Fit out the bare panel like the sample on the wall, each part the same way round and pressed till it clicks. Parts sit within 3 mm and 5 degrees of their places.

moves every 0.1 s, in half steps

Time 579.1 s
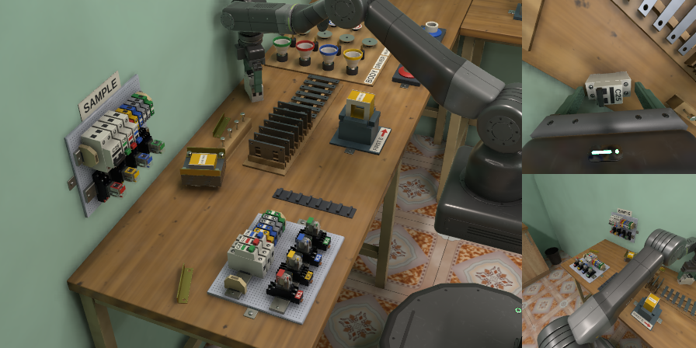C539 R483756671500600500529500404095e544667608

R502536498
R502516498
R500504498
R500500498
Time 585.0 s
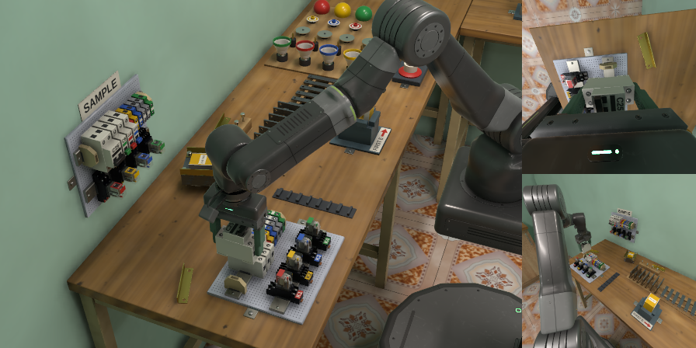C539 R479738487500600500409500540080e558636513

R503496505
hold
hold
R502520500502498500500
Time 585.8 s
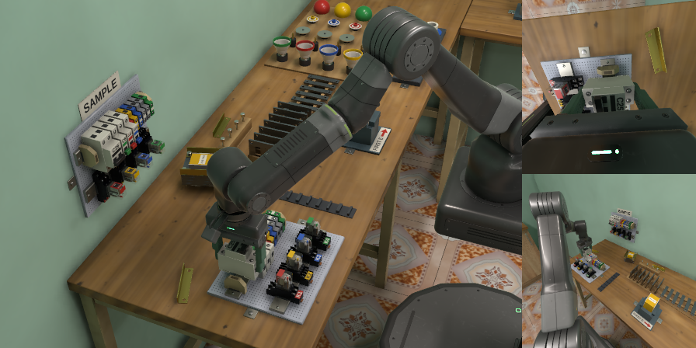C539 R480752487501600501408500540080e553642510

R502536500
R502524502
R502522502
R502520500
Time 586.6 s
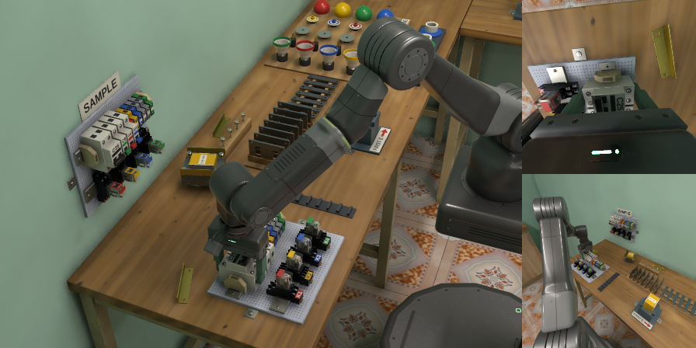C539 R480759487500600501408499540080e551645509

R504510501
R504502501
R504494501
R504492501
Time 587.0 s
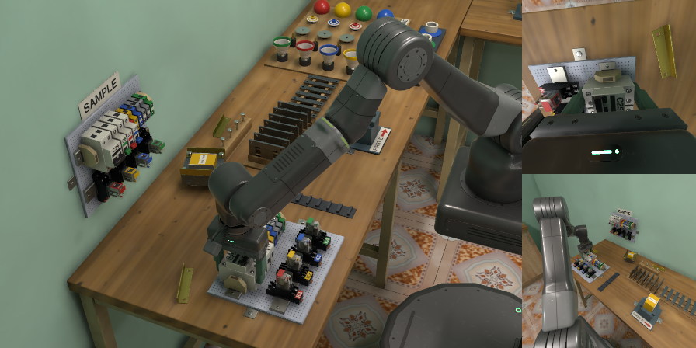C539 R480758487500600501408500540080e551645509

hold
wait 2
R502496500
hold
R502496502
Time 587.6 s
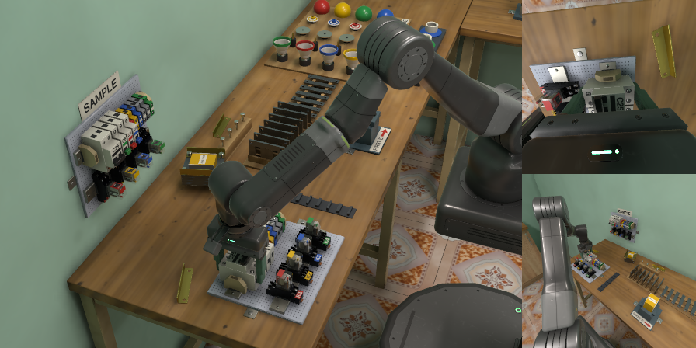C539 R480758487500600501408500540080e551645509

R502492502
R502490500
R502500500
R502514500
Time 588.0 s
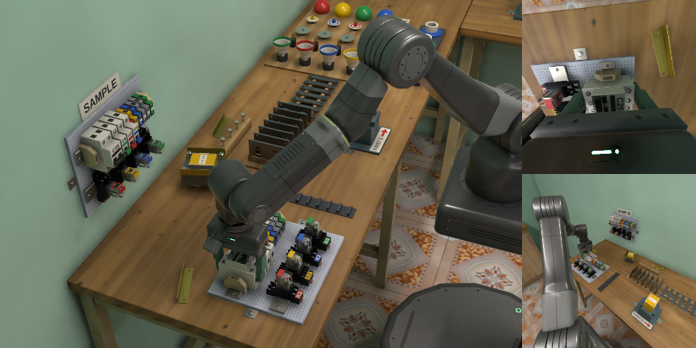C539 R480757487500600501408500540080e551644509

R502518500
R502520500
R502526500
R502532500500500500500
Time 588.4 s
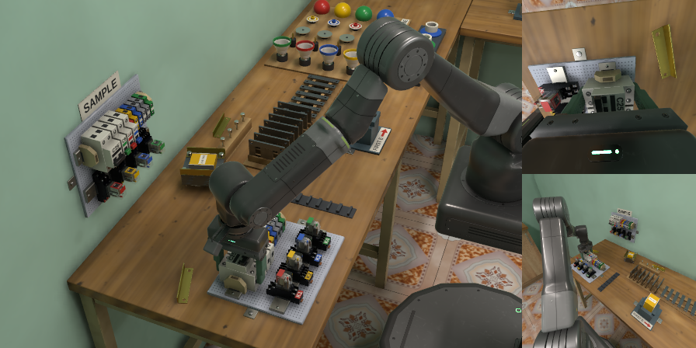C539 R480759487500600501408500540080e551645509

R502534500
R502532500
R502520500
R502510500
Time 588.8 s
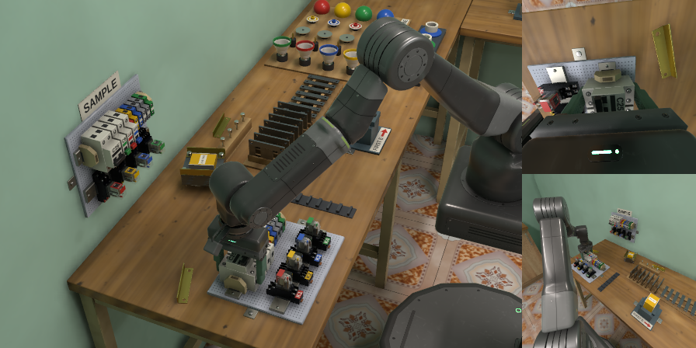C539 R480759487500600500408500540080e551645509

R502500500
R502492500
R502490500
hold
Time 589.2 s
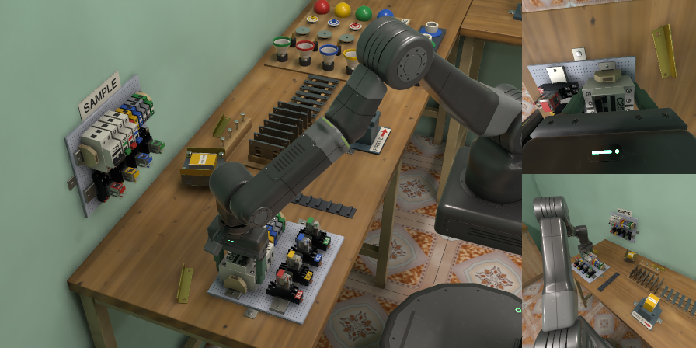C539 R480759487500600500408500540080e551645509

hold
R502494500500500500510
R502496500500500500508
hold
hold
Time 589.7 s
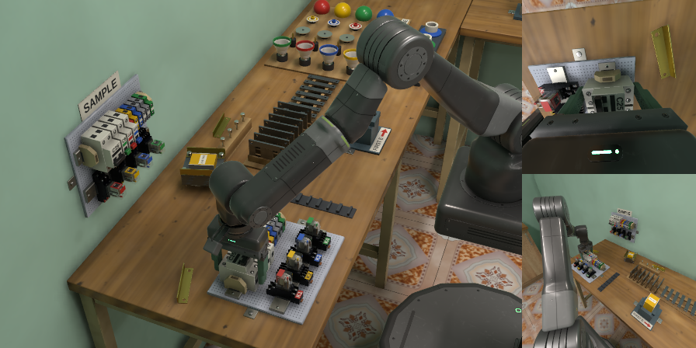C539 R479758487500600500408500540088e551645509

hold
R504500501
hold
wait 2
R502474500
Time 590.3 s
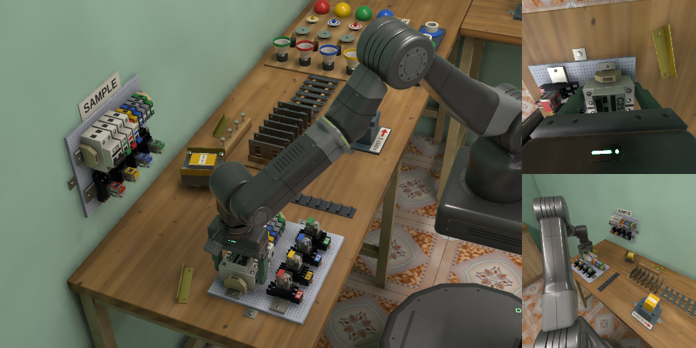C539 R480758487500600500408500540088e551645509

R502444500
R504412501
R508390502500500500522
R523382498
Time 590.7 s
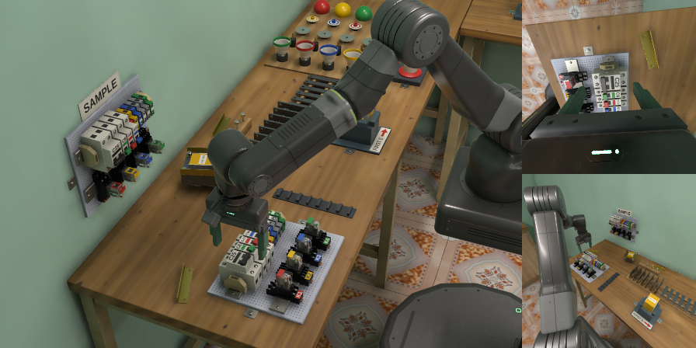C539 R481737487500600500408500540088e557636513

R542388496
R562404494
R571422493
R556446495
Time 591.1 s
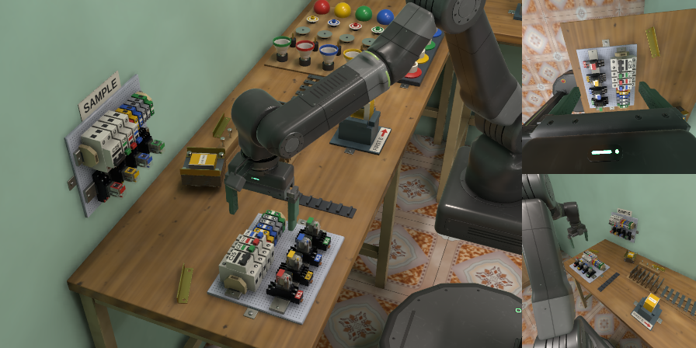C539 R494718486499600500408499540110e571623517

R535466497
R516484499
R506494501
hold
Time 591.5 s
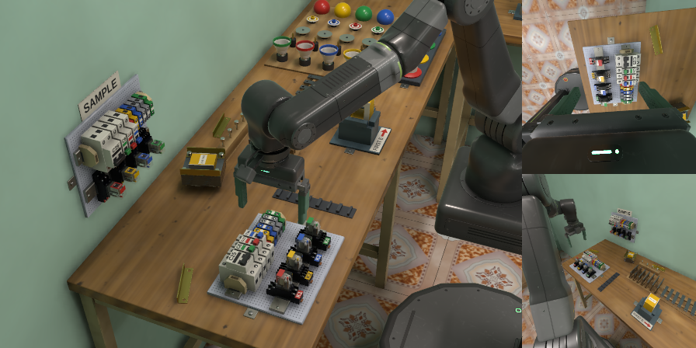C539 R497715485500600500408500540110e576620519

hold
hold
hold
hold
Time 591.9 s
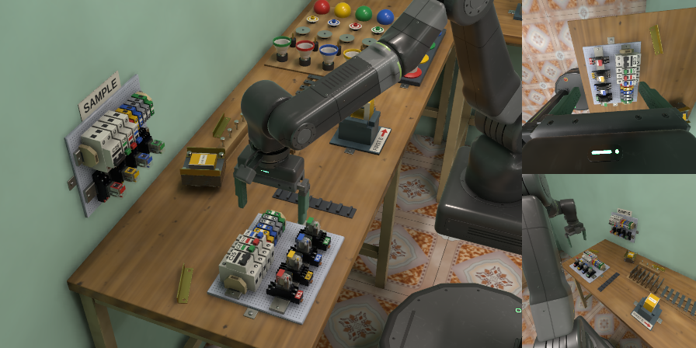C539 R497715485500600500408500540110e576620519

hold
hold
hold
hold
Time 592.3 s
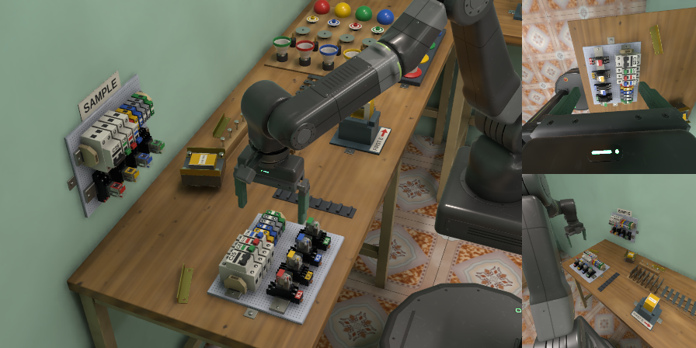C539 R497715485500600500408500540110e576620519

done
